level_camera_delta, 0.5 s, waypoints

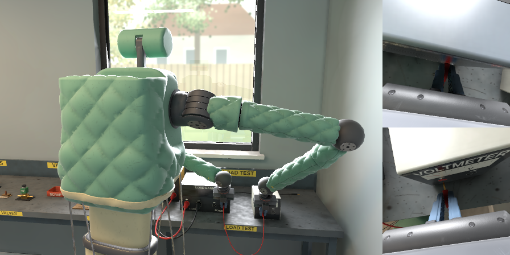R 383 706 1497, 5 89 45, 99 0 -11, 10. L 184 706 1592, 7 89 44, 99 0 -16, 10. Base. Camera 762, 0 16 99, 100 0 0

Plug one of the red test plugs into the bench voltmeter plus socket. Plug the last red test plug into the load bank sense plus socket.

R500500501500500500490 L499500498501499500490 B500500500
